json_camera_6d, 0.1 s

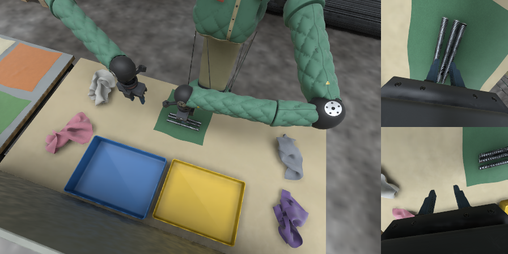R -249 -128 817, -3 39 92, 95 31 -10, 44. L -30 -45 888, -3 39 92, 28 -88 38, 26. Base. Camera 847, 4 -39 -92
{"right": {"position": [-0.249, -0.128, 0.817], "rotation": [0.325, -0.866, 0.380, 0.945, 0.311, -0.099], "gripper": 0.044}, "left": {"position": [-0.030, -0.045, 0.888], "rotation": [-0.959, -0.271, 0.082, 0.281, -0.881, 0.381], "gripper": 0.026}, "base": [0.000, 0.000, 0.000]}

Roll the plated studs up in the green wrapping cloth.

{"right": {"position": [-0.247, -0.121, 0.821], "rotation": [0.325, -0.867, 0.379, 0.945, 0.310, -0.100], "gripper": 0.044}, "left": {"position": [-0.026, -0.045, 0.877], "rotation": [-0.975, -0.216, 0.059, 0.222, -0.896, 0.384], "gripper": 0.026}, "base": [0.000, 0.000, 0.000]}
